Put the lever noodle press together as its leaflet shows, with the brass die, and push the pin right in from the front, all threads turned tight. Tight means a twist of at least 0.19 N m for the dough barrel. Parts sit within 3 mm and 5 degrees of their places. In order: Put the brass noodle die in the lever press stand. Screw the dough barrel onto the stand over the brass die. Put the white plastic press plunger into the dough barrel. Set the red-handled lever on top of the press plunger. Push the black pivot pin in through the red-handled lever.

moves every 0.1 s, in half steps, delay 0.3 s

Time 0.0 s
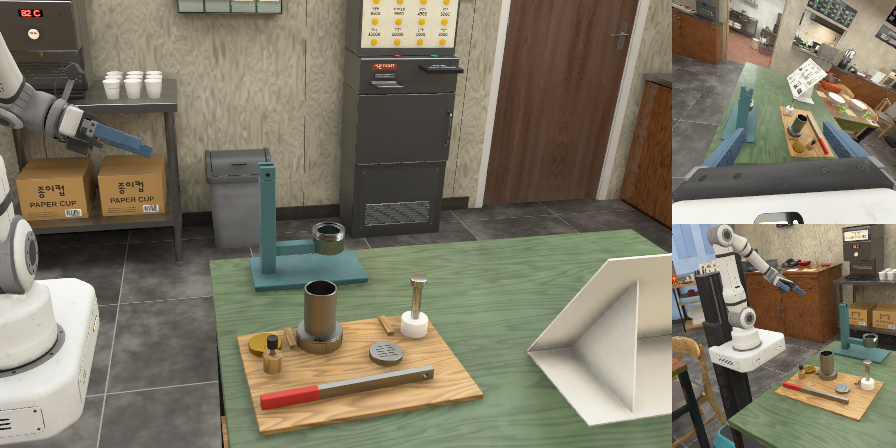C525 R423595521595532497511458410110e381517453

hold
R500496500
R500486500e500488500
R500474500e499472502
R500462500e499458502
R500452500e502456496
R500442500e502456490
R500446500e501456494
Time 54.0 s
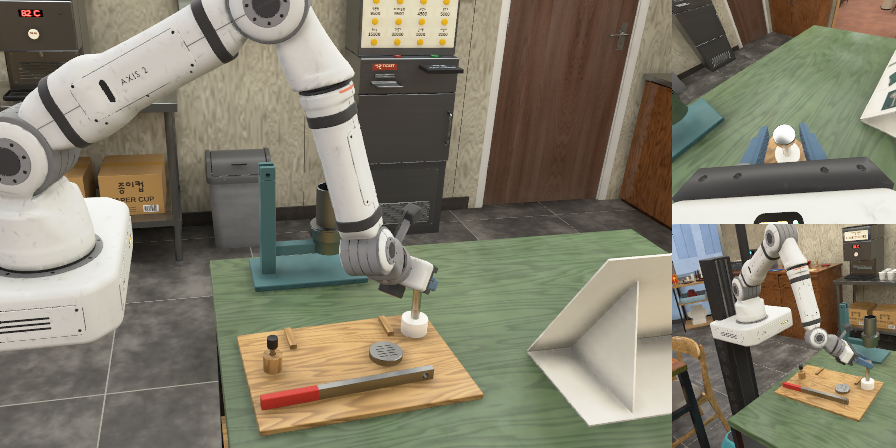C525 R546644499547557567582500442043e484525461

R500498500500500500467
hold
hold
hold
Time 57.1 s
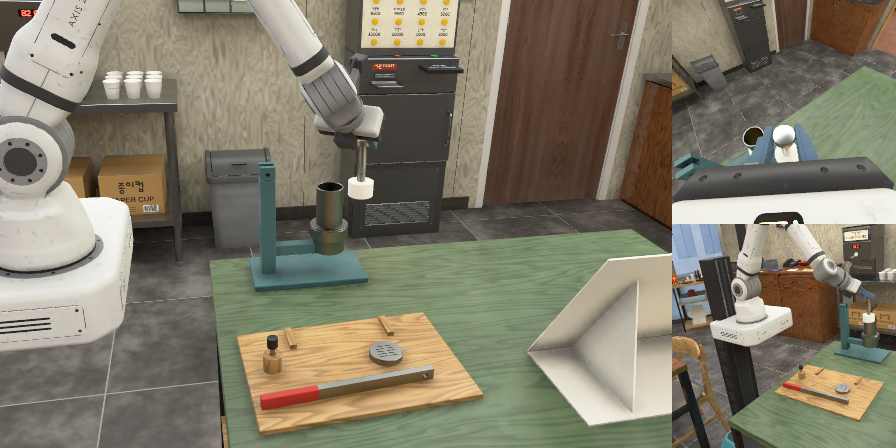C525 R519593538530558576593500464029e444488477

R456498565
R463500555
R471502542
R482510525
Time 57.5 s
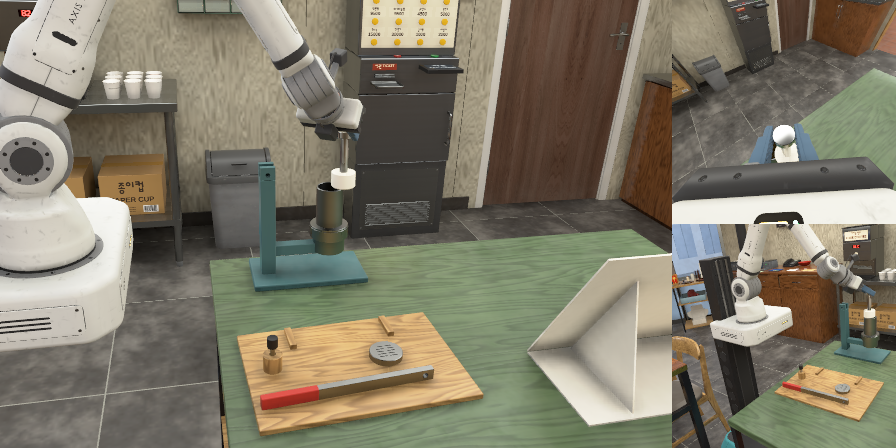C525 R511593551530558576593499463029e440487482

R492516512
R496520503
R500518500
R498512499
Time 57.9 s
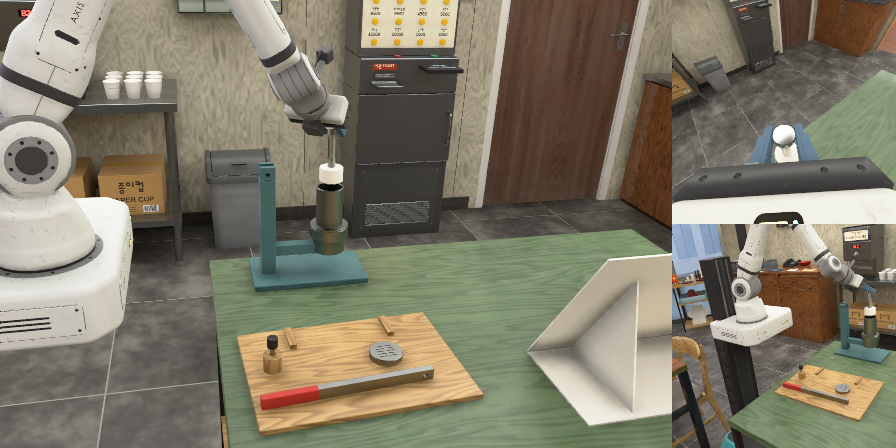C525 R506594559530558576593499463029e438487486

hold
hold
hold
R501518498
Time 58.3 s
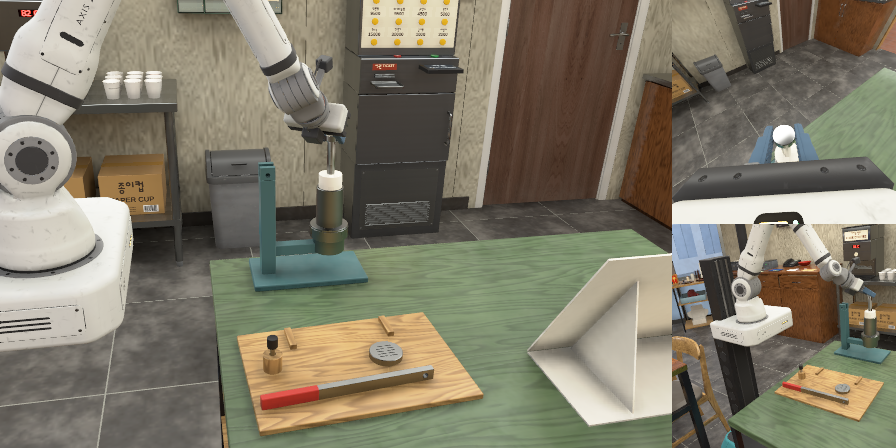C525 R506598559530558576593499464029e440489488

R500538500
R500556500
R500560500
R498564499
R498560499
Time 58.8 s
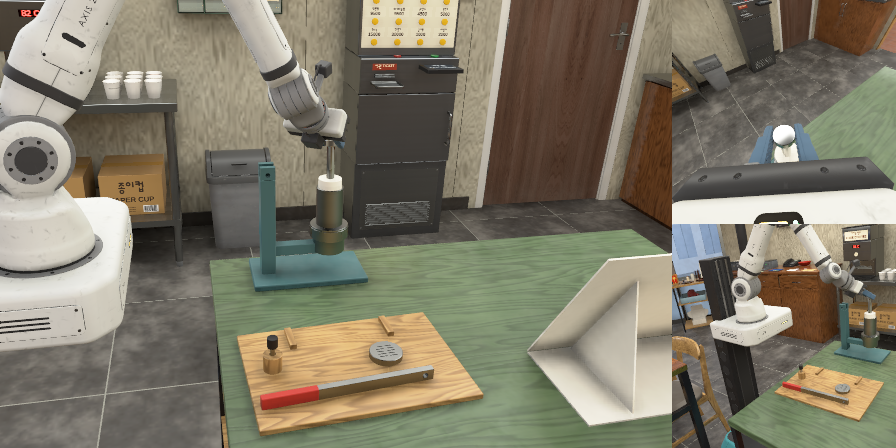C525 R506601559530558576593499463029e443490490

R498548499
R499532497
R499514497
hold
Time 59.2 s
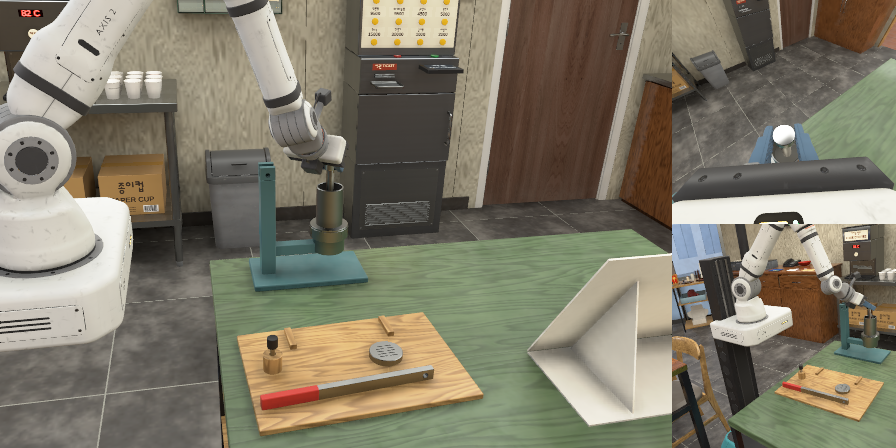C525 R506614559530558576593499463029e452497495

R500498500
hold
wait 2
R498500499
R498502499
